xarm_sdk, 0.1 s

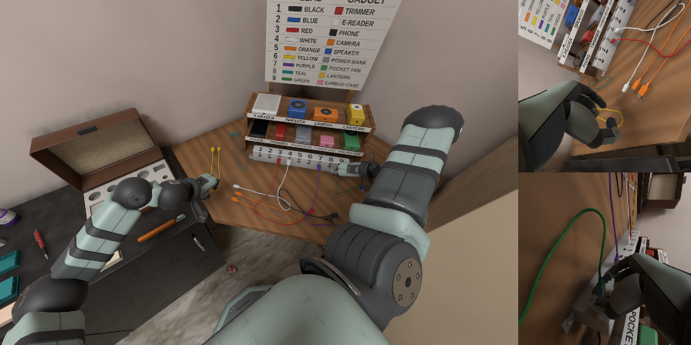R 316 -600 833, 46 -43 -78, 68 73 0, 5, tips 18 26 91, 15 50 92, 5 38 52, -9 36 47. L 483 -100 901, 18 -4 -98, -42 90 -12, 11, tips 14 -22 91, 14 -56 92, 6 -36 62, -9 -34 55. Base. Head -35 52. Camera 116 -45 1436, 51 -35 -78, -57 -82 0
right.set_servo_cartesian([316.0, -600.5, 833.3, -179.7, 38.9, 137.0])
right.set_gripper_position(56)
right.move_thumb(17.8, 26.0, 91.1)
right.move_index(15.1, 49.6, 92.1)
right.move_middle(5.5, 38.3, 52.1)
right.move_ring(-8.9, 36.4, 47.0)
left.set_servo_cartesian([483.1, -100.1, 901.3, -173.3, 8.3, -154.2])
left.set_gripper_position(119)
left.move_thumb(14.4, -22.4, 90.6)
left.move_index(14.4, -56.1, 92.0)
left.move_middle(5.5, -36.4, 61.9)
left.move_ring(-8.6, -33.7, 55.2)
base.move(0.0, 0.0, 0.0)
head.move(-34.7, 51.5)

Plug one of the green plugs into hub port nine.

right.set_servo_cartesian([317.6, -603.6, 833.1, -177.1, 38.6, 138.6])
right.set_gripper_position(0)
right.move_thumb(19.7, 50.9, 74.0)
right.move_index(21.2, 26.6, 74.1)
right.move_middle(5.5, 38.3, 52.0)
right.move_ring(-8.8, 35.6, 47.6)
left.set_servo_cartesian([483.1, -100.2, 901.2, -173.3, 8.3, -154.2])
left.set_gripper_position(126)
left.move_thumb(14.5, -22.1, 90.5)
left.move_middle(5.5, -36.6, 61.1)
left.move_ring(-8.6, -33.7, 55.3)
base.move(0.2, -0.1, 0.0)
